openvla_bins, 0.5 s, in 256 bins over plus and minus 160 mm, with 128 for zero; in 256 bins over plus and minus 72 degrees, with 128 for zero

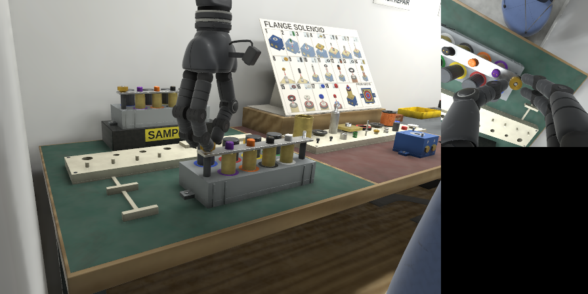R -20 -20 566, -5 96 28, -58 20 -79, 24, tips 0 -24 176, 15 23 178, -15 23 178. Base. Camera 268, 4 -96 -28

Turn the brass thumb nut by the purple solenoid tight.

126 128 128 132 41 103 43 128 128 129 128 128 128 128 128 128 128 128 128
